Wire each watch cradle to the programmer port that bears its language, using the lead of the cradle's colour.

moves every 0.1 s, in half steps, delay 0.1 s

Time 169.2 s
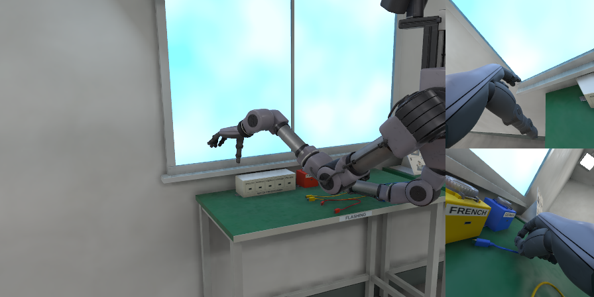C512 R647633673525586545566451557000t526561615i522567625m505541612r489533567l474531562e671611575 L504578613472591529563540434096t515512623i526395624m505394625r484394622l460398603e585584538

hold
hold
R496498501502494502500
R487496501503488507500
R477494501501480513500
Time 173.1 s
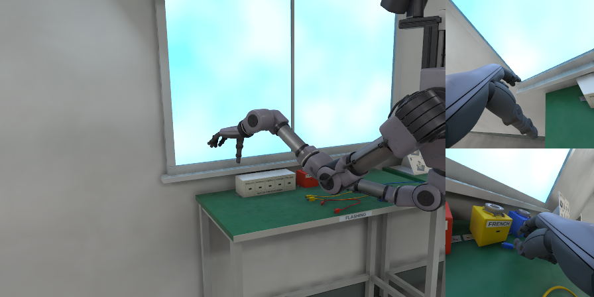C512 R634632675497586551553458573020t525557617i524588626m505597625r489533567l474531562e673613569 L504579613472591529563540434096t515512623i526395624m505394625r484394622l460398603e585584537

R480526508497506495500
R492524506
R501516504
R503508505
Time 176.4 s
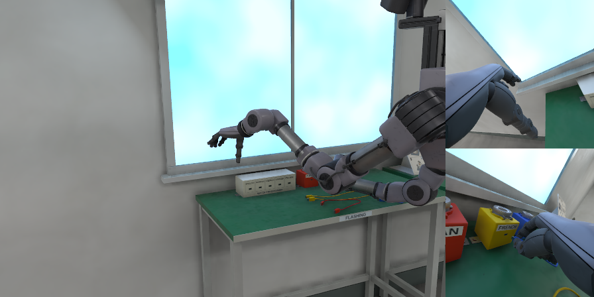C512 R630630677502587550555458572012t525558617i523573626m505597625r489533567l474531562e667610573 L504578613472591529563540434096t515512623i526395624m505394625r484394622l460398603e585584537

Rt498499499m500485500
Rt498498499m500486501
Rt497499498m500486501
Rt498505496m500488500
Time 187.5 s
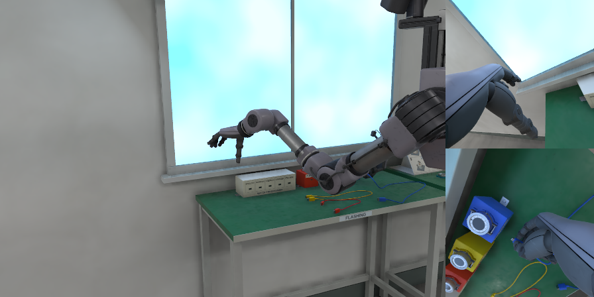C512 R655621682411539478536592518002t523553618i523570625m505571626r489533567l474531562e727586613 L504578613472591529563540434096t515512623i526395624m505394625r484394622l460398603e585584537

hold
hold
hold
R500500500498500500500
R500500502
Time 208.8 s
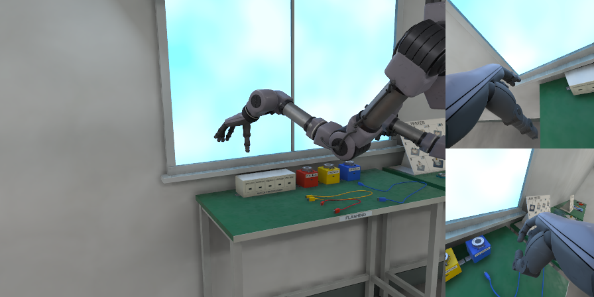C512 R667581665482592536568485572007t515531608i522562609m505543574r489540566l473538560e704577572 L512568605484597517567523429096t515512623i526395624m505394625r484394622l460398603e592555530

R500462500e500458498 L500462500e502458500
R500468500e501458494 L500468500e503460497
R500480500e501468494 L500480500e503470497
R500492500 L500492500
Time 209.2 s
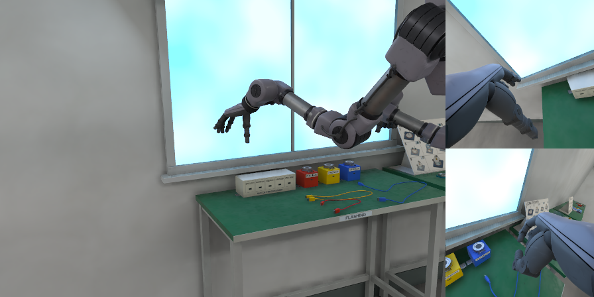C512 R667573665482592536568485572007t515531608i522562609m505543574r489540566l473538560e704568571 L512560605484597517567523429096t515512623i526395624m505394625r484394622l460398603e592547530

hold
hold
hold
L500498500
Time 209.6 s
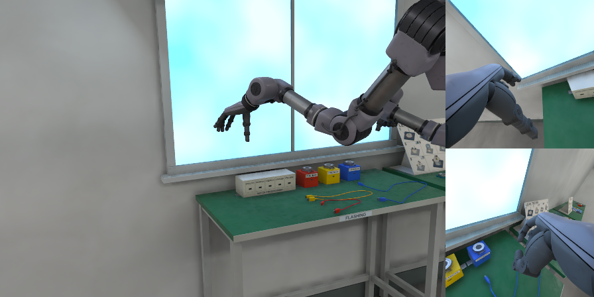C512 R667572665482592536568485572007t515531608i522562609m505543574r489540566l473538560e704566571 L512560605484597517567523429096t515512623i526395624m505394625r484394622l460398603e592545530

hold
B505503500
B513509500
B524515500
B533521500
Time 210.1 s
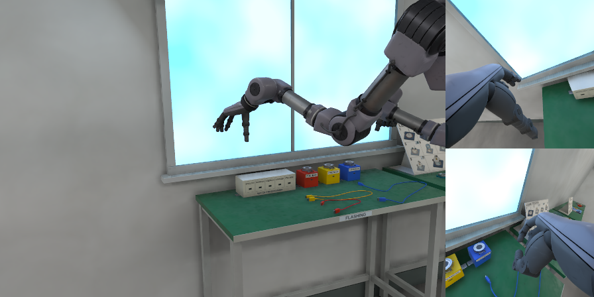C512 R665572665482592536568485572007t515531608i522562609m505543574r489540566l473538560e702566571 L510560606484597517567523429096t515512623i526395624m505394625r484394622l460398603e590545531

B542526500
B548531500
B554534500
B557537500
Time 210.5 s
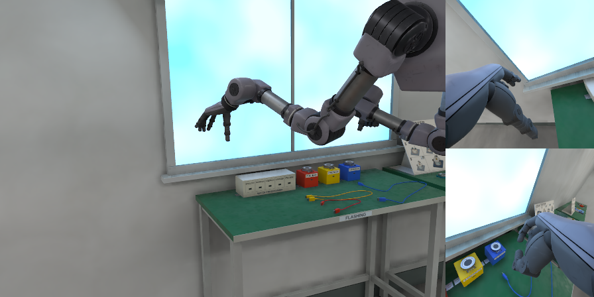C512 R646572670482592536568485572007t515531608i522562609m505543574r489540566l473538560e684566576 L491560610484597517567523429096t515512623i526395624m505394625r484394622l460398603e571545535

B558537500
B558537500
B556536500
B552534500
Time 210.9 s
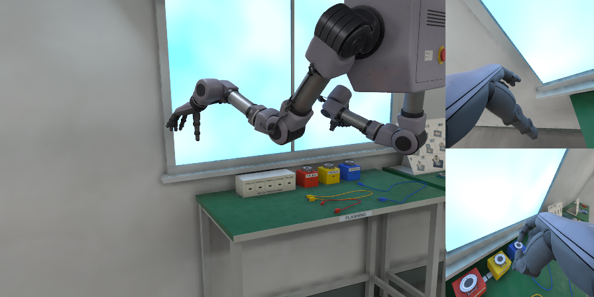C512 R618572677482592536568485572007t515531608i522562609m505543574r489540566l473538560e656566583 L463559617484597517567523429096t515512623i526395624m505394625r484394622l460398603e544545542

B546530500
B539525500
B532520500
B522514500
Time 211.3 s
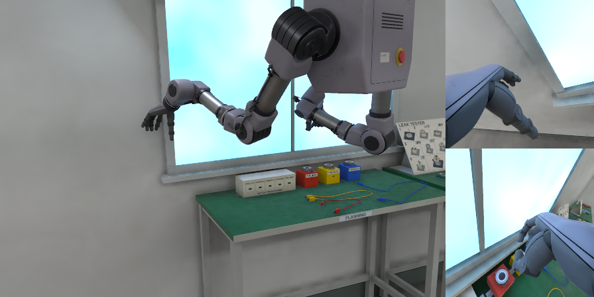C512 R595572683482592536568485572007t515531608i522562609m505543574r489540566l473538560e633566588 L440559623484597517567523429096t515512623i526395624m505394625r484394622l460398603e521545548

B512508500
hold
hold
hold
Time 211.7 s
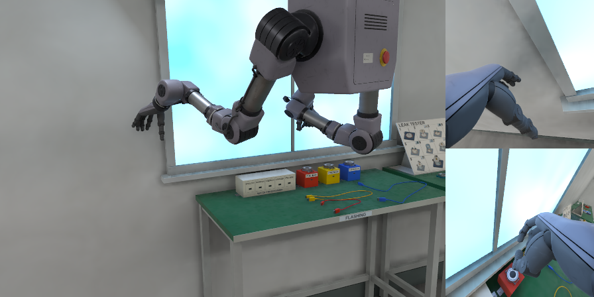C512 R588572684482592536568485572007t515531608i522562609m505543574r489540566l473538560e626566590 L433559625484597517567523429096t515512623i526395624m505394625r484394622l460398603e514545549

hold
hold
hold
hold
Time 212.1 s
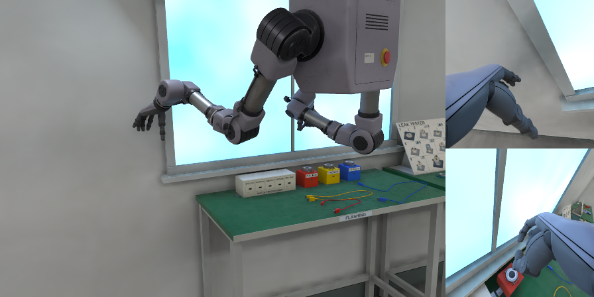C512 R589572684482592536568485572007t515531608i522562609m505543574r489540566l473538560e626566590 L433559624484597517567523429096t515512623i526395624m505394625r484394622l460398603e514545549

R509506498498504502500
R522516495496508501500
R541530491491514502500
R558542487488520506500
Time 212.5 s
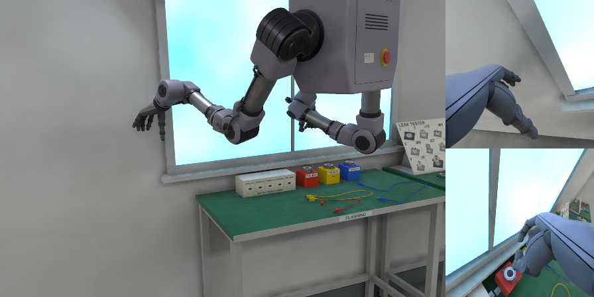C512 R592574683483592534571487570007t515531608i522562609m505543574r489540566l473538560e628566590 L433559625484597517567523429096t515512623i526395624m505394625r484394622l460398603e514545549

R571552484486524507500
R583560480484528507500
R583562480482528506500
R585564480482530506500
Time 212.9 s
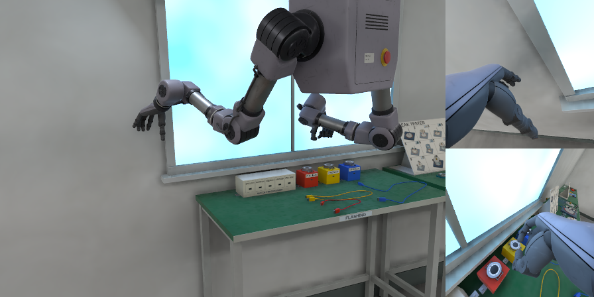C512 R607586680484595528582498557007t515531608i522562609m505543574r489540566l473538560e643563591 L433559625484597517567523429096t515512623i526395624m505394625r484394622l460398603e514545549

R584566482482530506500
R582566482482528506500
R582568482482528506500
R580568482484528507500
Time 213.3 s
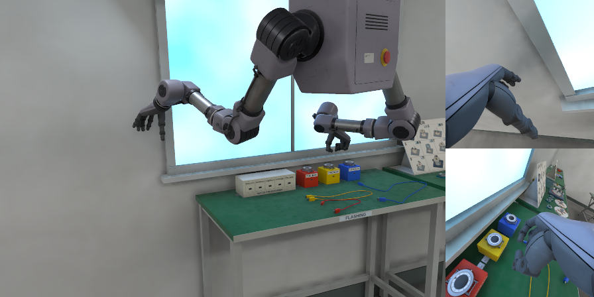C512 R624600675484597519592508538007t515531608i522562609m505543574r489540566l473538560e660555593 L433559625484597517567523429096t515512623i526395624m505394625r484394622l460398603e514545549

R580570482484528507500
R578570481484528507500
R578570481484528507500
R578570481484526507500
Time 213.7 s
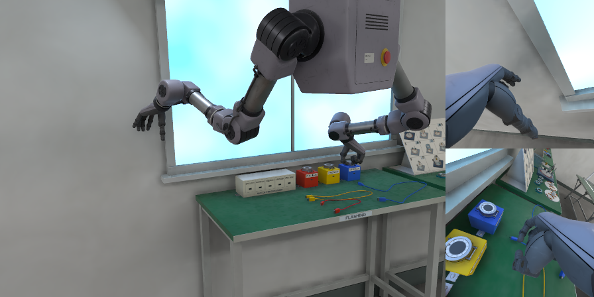C512 R640614671482598512597516518007t515531608i522562609m505543574r489540566l473538560e671547596 L433559625484597517567523429096t515512623i526395624m505394625r484394622l460398603e514545549

R573566484484524507500
R560556487487520505500
R543540491491514504500
R526526494495510503500
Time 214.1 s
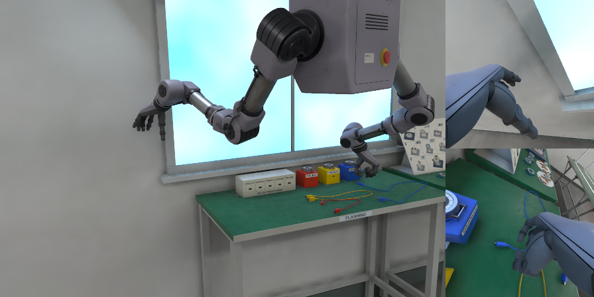C512 R654627668479598505598521500007t515531608i522562609m505543574r489540566l473538560e674544597 L433559625484597517567523429096t515512623i526395624m505394625r484394622l460398603e514545549

R513512497
R502504498
R500500500
hold
R500500500500500498500
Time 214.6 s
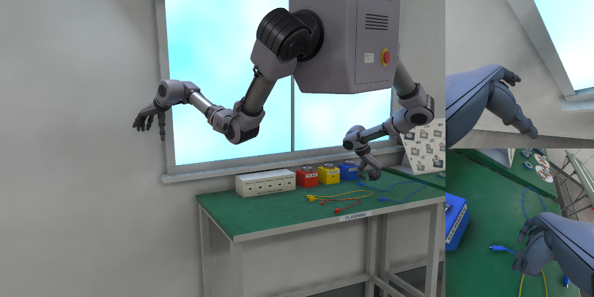C512 R657630667478598504597522496007t515531608i522562609m505543574r489540566l473538560e675543598 L433559625484597517567523429096t515512623i526395624m505394625r484394622l460398603e514545549

R492504498501500494500
R482508496505500489500
R468516495508498481500
R463520491510498476500
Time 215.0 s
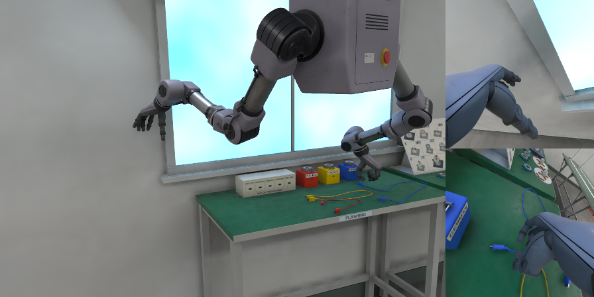C512 R655630667482598506598518497007t515531608i522562609m505543574r489540566l473538560e671547596 L434559625484597517567523429096t515512623i526395624m505394625r484394622l460398603e514545549

R467522492509498478500
R479520495506500485500
R490518498504500493500
R496516499
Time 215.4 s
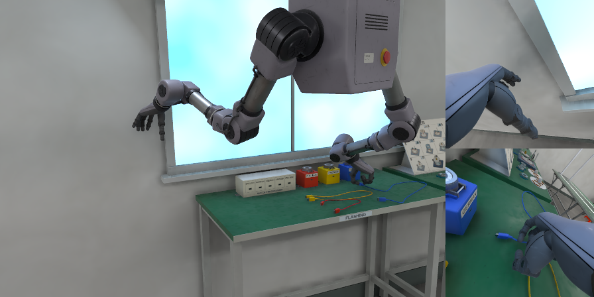C512 R650634666496599511600504498007t515531608i522562609m505543574r489540566l473538560e658557591 L433559624484597517567523429096t515512623i526395624m505394625r484394622l460398603e514545549

R500512500
hold
R502502500
R504500501
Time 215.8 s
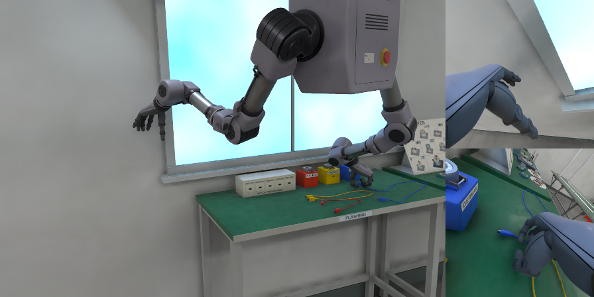C512 R649637666497599512600503498007t515531608i522562609m505543574r489540566l473538560e655558590 L433559625484597517567523429096t515512623i526395624m505394625r484394622l460398603e514545549

R506500499
R508500500
R506500499
R504500501
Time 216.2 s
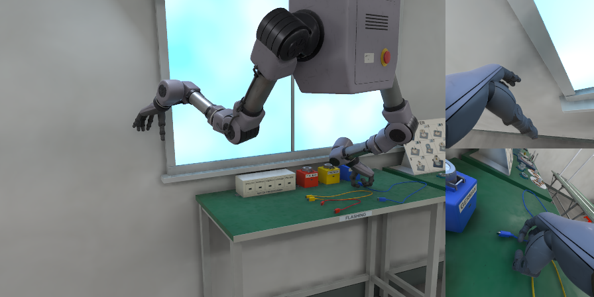C512 R650637666497599512600503498007t515531608i522562609m505543574r489540566l473538560e656558590 L433559625484597517567523429096t515512623i526395624m505394625r484394622l460398603e514545549

R502500500
hold
hold
hold
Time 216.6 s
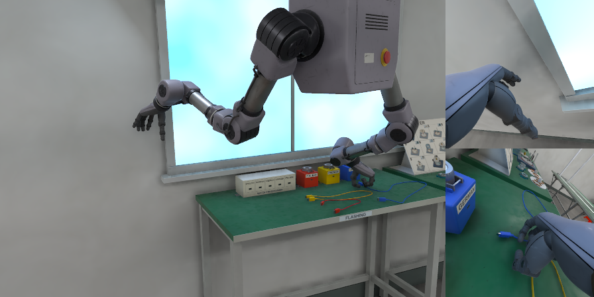C512 R651637666497599512600503498007t515531608i522562609m505543574r489540566l473538560e657558590 L433559625484597517567523429096t515512623i526395624m505394625r484394622l460398603e514545549

R500502500
R500504500
R502504500
R504502499
R506500499i500500501
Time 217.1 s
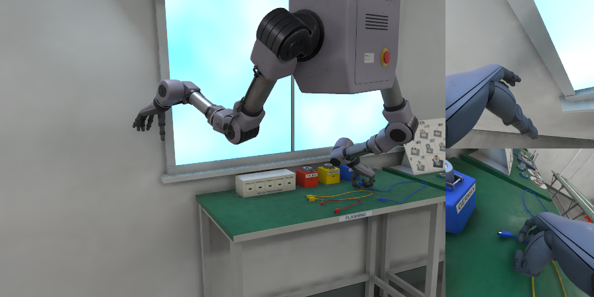C512 R651637666497599512600503498007t515531608i522562609m505543574r489540566l473538560e656558591 L433559625484597517567523429096t515512623i526395624m505394625r484394622l460398603e514545549

R506500499
R508500500
Ri500501501
hold
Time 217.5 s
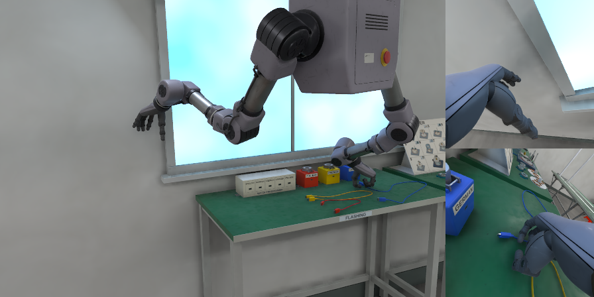C512 R652637666497599512600503498006t515531608i522561609m505543574r489540566l473538560e657557591 L433559625484597517567523429096t515512623i526395624m505394625r484394622l460398603e514545549

Ri500502501
hold
R502502500
hold
R500500500
R500494500
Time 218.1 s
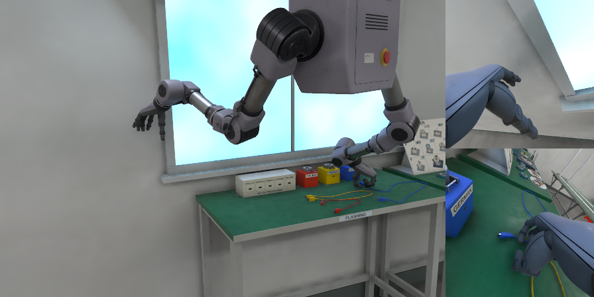C512 R653637666497599512600503498006t515531608i522561609m505543574r489540566l473538560e658557591 L433559625484597517567523429096t515512623i526395624m505394625r484394622l460398603e514545549

R500490500i500502501
R499482504498498500500
R495480511496494499500i500499500
R491486522495486497500
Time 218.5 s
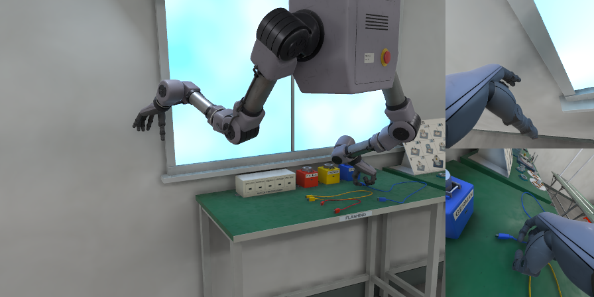C512 R653635666497599511600503499007t515531608i522563610m505543574r489540566l473538560e659557591 L433559624484597517567523429096t515512623i526395624m505394625r484394622l460398603e514545549

R487494532493482496500
R487500532493482496500
R488504526495486497500
R493508515
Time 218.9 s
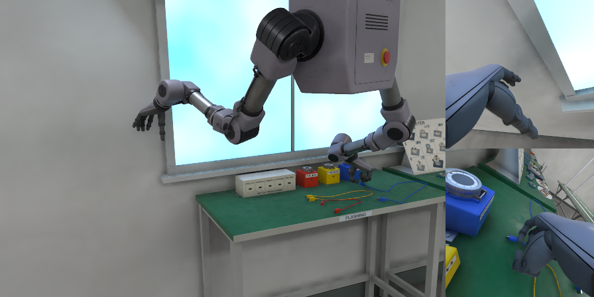C512 R650634672499600506599500511007t515531608i522562610m505543574r489540566l473538560e656557595 L433559625484597517567523429096t515512623i526395624m505394625r484394622l460398603e514545549

R497512505500496500500
R500510500500498500500
R502506500
R502504500494500507500
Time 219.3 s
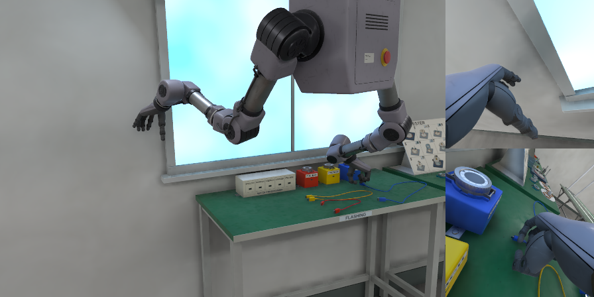C512 R650635674499600505599500514006t515531608i522561609m505543574r489540566l473538560e653558596 L434559625484597517567523429096t515512623i526395624m505394625r484394622l460398603e514545549

R502502500491500514500i500502501
R506500501487500522500
R506498501484500525500
R507496504481500528500i500504502
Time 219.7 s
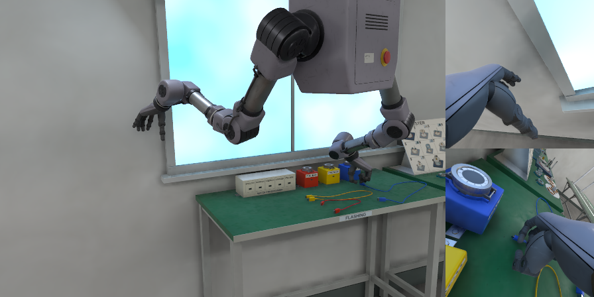C512 R650635674489599499598511514006t515531608i522560608m505543574r489540566l473538560e657556598 L433559625484597517567523429096t515512623i526395624m505394625r484394622l460398603e514545549

R507496504481500528500
R507496504481502528500i500505503
R508498502482502527500
R508498502482500527500
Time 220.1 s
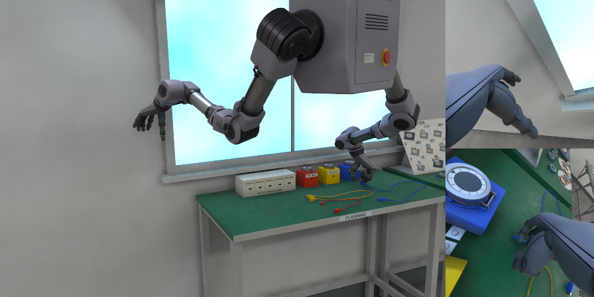C512 R651633674470595487595531510006t515531608i522561609m505543574r489540566l473538560e664549604 L434559625484597517567523429096t515512623i526395624m505394625r484394622l460398603e514545549

R508500502481500528500i500505503
R506500501481500528500
R506502501484500527500
R504502501484500523500
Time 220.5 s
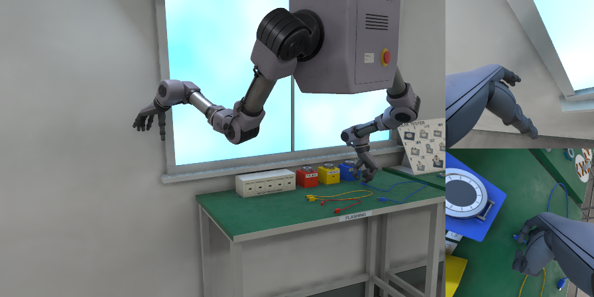C512 R652632675454585476587549506006t515531608i522561609m505543574r489540566l473538560e667543610 L434559625484597517567523429096t515512623i526395624m505394625r484394622l460398603e514545549

R502502500488500518500i500506504
R500504498493500511500i500507504
R498504498
hold
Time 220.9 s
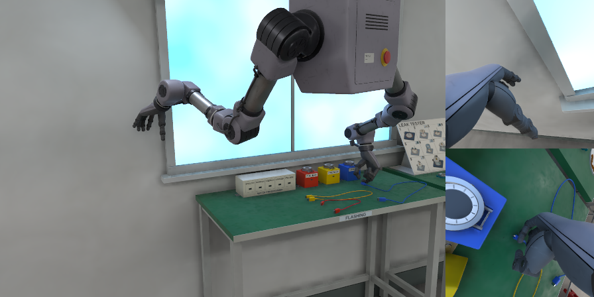C512 R652632675445578470581558502006t515531608i522560609m505543574r489540566l473538560e667541614 L434559625484597517567523429096t515512623i526395624m505394625r484394622l460398603e514545549

Ri500508504
hold
Ri501509504
R498504498
R500504500
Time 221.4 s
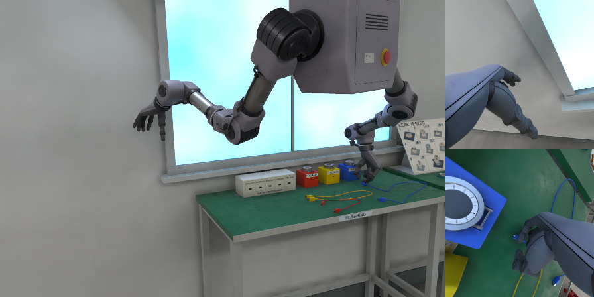C512 R652632675445578470581558503006t515531608i522561609m505543574r489540566l473538560e667541614 L434559625484597517567523429096t515512623i526395624m505394625r484394622l460398603e514545549

R502502500i501509504
R504498501500500500500
R502494498503500495500
R501490496507502489500
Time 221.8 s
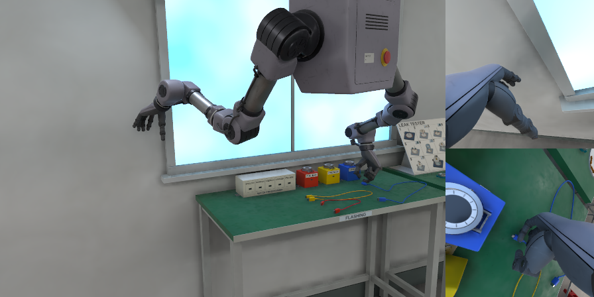C512 R653631676446579471582557503009t515531608i523566611m505543574r489540566l473538560e667540615 L434559625484597517567523429096t515512623i526395624m505394625r484394622l460398603e514545549

R502488490514502483500i500501501
R509488490521502478500i499495498
R511496486529506482500i499493497
R513504487534508485500
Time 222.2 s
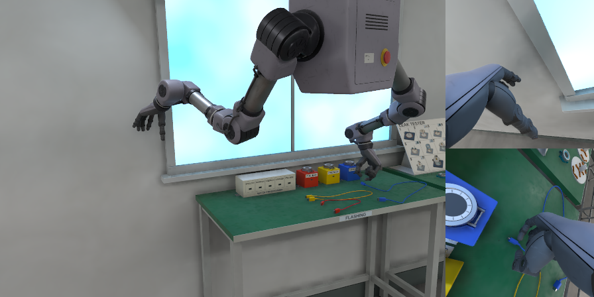C512 R655629674456588481589546508009t515531608i523567612m505543574r489540566l473538560e673538610 L433559625484597517567523429096t515512623i526395624m505394625r484394622l460398603e514545549

R516510485536508488500
R514512485535508490500i500499499
R514512485535508490500
R514512485533508489500
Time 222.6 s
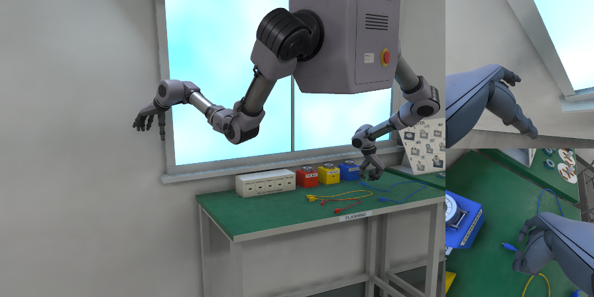C512 R658631673464593507593535512007t515531608i522562610m505543574r489540566l473538560e680537601 L433559625484597517567523429096t515512623i526395624m505394625r484394622l460398603e514545549

R511510488527506492500
R506506491520504494500
hold
R502502498
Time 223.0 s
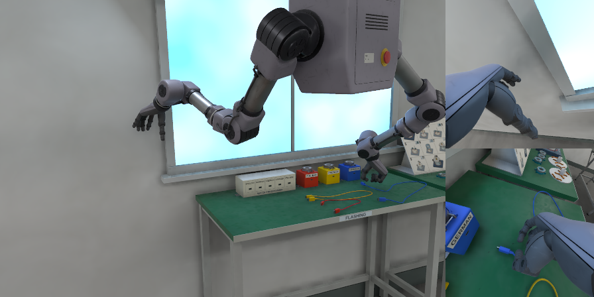C512 R660632671470592524595527514007t515531608i522562609m505543574r489540566l473538560e681540592 L433559625484597517567523429096t515512623i526395624m505394625r484394622l460398603e514545549

hold
hold
R498500502499504494500t500501500i500498500
R496500501499508487500t501502499i500497499m500500499r500500499
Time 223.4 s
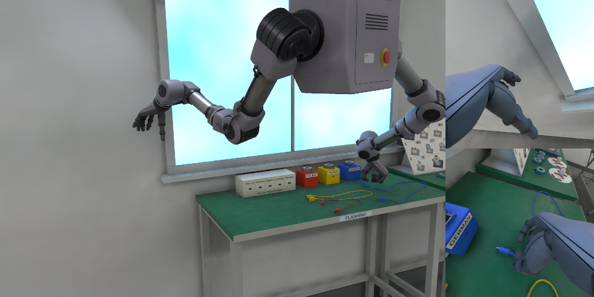C512 R660633671470592524595527514007t515531608i522562609m505543574r489540566l473538560e680540591 L433559625484597517567523429096t515512623i526395624m505394625r484394622l460398603e514545549

R489502502499512479500t500500501i500499500m500500499r500500499
R489502502496516472500t500502499i500498499
R487502501495520470500t501506498i500494497m500500498r500500498l500500498
R487500503495520470500t500501500i500499500m500500501r500500501l500500499
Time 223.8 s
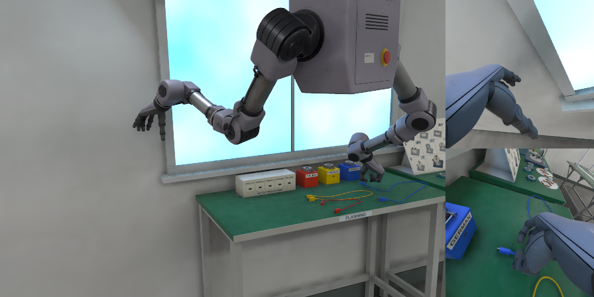C512 R659633671487596524599512504004t516533608i522560609m505544573r489540565l473538560e672548590 L433559624484597517567523429096t515512623i526395624m505394625r484394622l460398603e514545549

R489502504495520468500i500502501l500500501
R487502503495518468500i500504502l500500501
R487502501497518469500
R489502502497518469500
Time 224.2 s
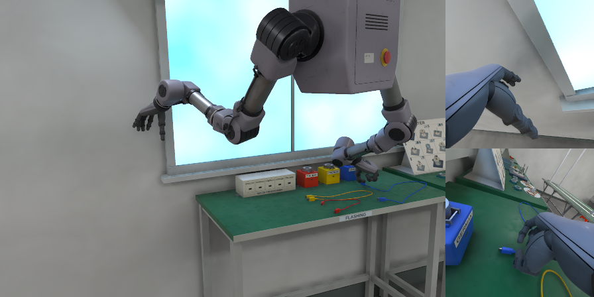C512 R658633672512597521599490491003t516533608i522560609m505543574r489540566l473537560e656557593 L433559625484597517567523429096t515512623i526395624m505394625r484394622l460398603e514545549

R489506504496516472500
R491510504497514477500
R497514505497508485500
R501516504499504494500
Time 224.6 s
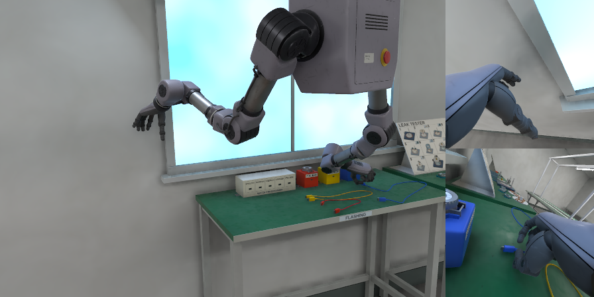C512 R657634672531594516594472481004t516533608i522560609m505544574r489540566l473538559e640562598 L433559625484597517567523429096t515512623i526395624m505394625r484394622l460398603e514545549

R503514503
R504510501
R500506500
Rt500499501
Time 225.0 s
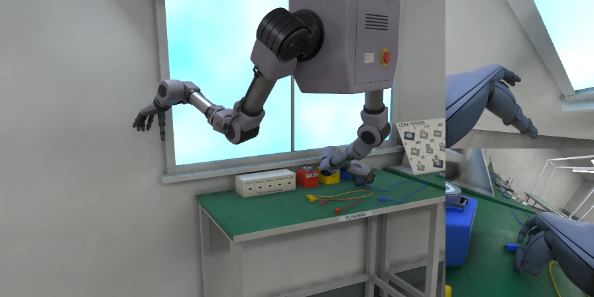C512 R657636673532593516594471480003t515534608i522560609m505544574r489540566l473538559e636562600 L433559625484597517567523429096t515512623i526395624m505394625r484394622l460398603e514545549

hold
Rt501498501
Rt501501501i500499500
R502506498t501504500i500496500
R502508498i500495500
Rt500504500i499495500
Ri499495500
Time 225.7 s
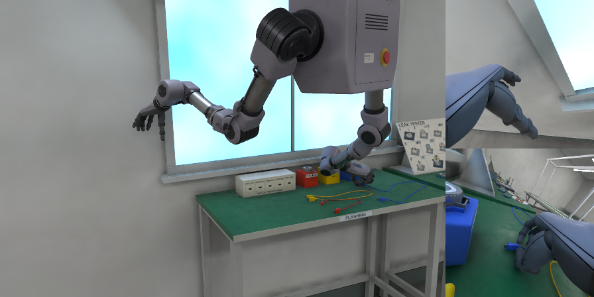C512 R657636673532593516594471480000t515537608i522557609m505544574r489540566l473538559e636562601 L433559625484597517567523429096t515512623i526395624m505394625r484394622l460398603e514545549

Rt501502499i500497498m500500499r500500499l500500499
Rt501504498i500496497m500500498r500500498
Rt501506497i500495497m500500497r500500497l500500498
Rm500500497
